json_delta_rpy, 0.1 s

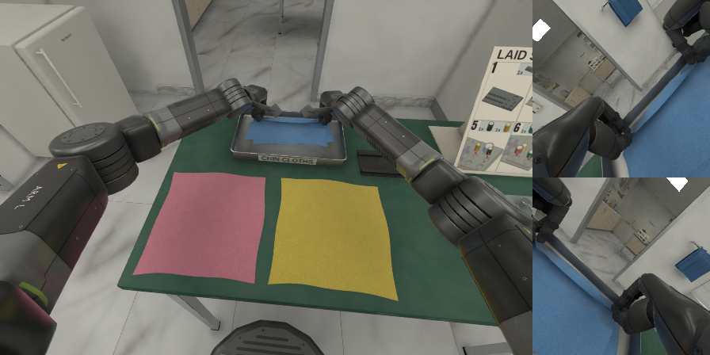R 733 -109 25, 31 0 -95, 94 16 30, 0, tips 16 36 123, 24 46 124, 6 44 123, -10 43 56, -22 42 51. L 736 95 27, 31 0 -95, -92 25 -30, 0, tips 18 -32 123, 22 -44 124, 5 -35 118, -10 -43 56, -22 -42 51. Base. Head 6 49. Camera 95 8 516, 62 6 -78, 10 -100 -1

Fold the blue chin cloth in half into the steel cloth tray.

{"right": {"thumb": {"thumb_x": -1.0, "thumb_y": -8.0, "thumb_z": 4.0}, "index": {"index_x": 2.3, "index_y": 5.9, "index_z": 3.0}, "middle": {"middle_x": 1.2, "middle_y": 6.7, "middle_z": 3.5}, "ring": {"ring_x": 0.4, "ring_y": -0.5, "ring_z": 2.4}, "little": {"little_x": -0.4, "little_y": -1.0, "little_z": 1.1}}, "left": {"thumb": {"thumb_x": -1.0, "thumb_y": 6.0, "thumb_z": 4.0}, "index": {"index_x": 2.6, "index_y": -6.7, "index_z": 3.5}, "middle": {"middle_x": 1.0, "middle_y": -6.9, "middle_z": 2.6}, "ring": {"ring_x": 0.2, "ring_y": 1.3, "ring_z": 2.1}, "little": {"little_x": -0.4, "little_y": 0.9, "little_z": 1.1}}}
